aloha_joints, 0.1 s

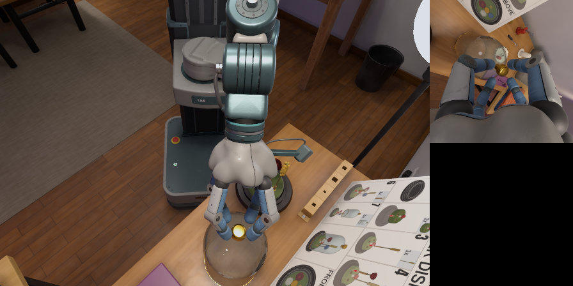R joints -60 76 9 99 -8 36 41, 643 35 241, 58 -6 -81, 50 -76 41, 42, tips 0 -31 157, 30 0 158, 0 30 158, -30 0 158. Torso joints 523. Base. Camera 790 -22 714, -56 5 -83, 7 100 1
[-1.041, 1.335, 0.156, 1.734, -0.142, 0.629, 0.714, 0.26, 0.000, -0.031, 0.157, 0.030, 0.000, 0.158, 0.000, 0.030, 0.158, -0.030, 0.000, 0.158, 0.523, 0.000, 0.000, 0.000]

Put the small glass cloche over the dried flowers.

[-1.036, 1.324, 0.184, 1.735, -0.136, 0.596, 0.712, 0.26, 0.000, -0.031, 0.157, 0.030, 0.000, 0.158, 0.000, 0.030, 0.157, -0.030, 0.000, 0.158, 0.523, 0.000, 0.000, 0.000]
